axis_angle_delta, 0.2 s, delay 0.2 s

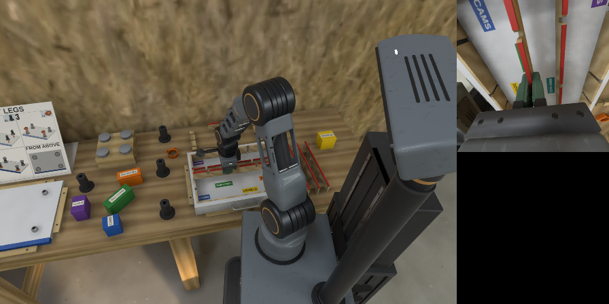R 242 -293 79, 2 0 -100, 25 -97 1, 4. Base. Camera 192 444 957, 4 -69 -73, -100 -5 -1

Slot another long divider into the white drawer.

position: 0.1 0.0 -1.6; rotation: -0.02 1.00 -0.02 1.5; gripper: 0.0
base: 0.0 0.0 0.0
